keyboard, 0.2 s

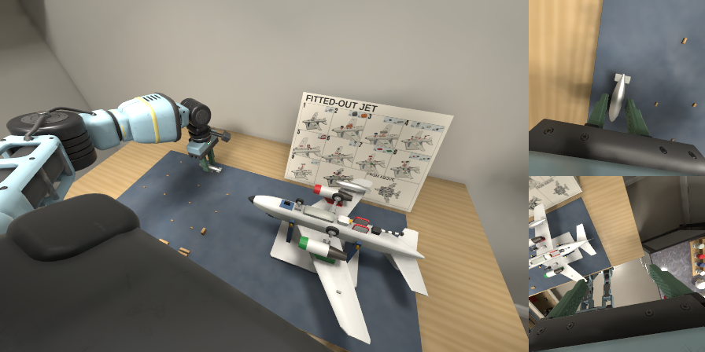R 422 137 58, 0 100 0, 88 0 -48, 110. L -204 507 543, 0 100 0, -36 0 -93, 30. Base. Head 29 46. Camera 549, 0 72 69, 100 0 0

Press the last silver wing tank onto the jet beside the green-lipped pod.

L> f6
